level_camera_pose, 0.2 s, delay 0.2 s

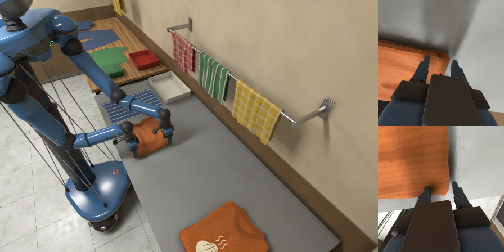R -361 1094 886, 0 100 0, 50 0 -87, 55. L -156 1091 993, -1 100 0, 50 0 -87, 55. Base. Camera 1133, -1 70 72, 100 1 0
R410773471500600500550500413055 L461773498499600500550500413055 B500500500

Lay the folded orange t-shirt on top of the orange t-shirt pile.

R410777472500600500549500413055 L461777498500600500549500413055
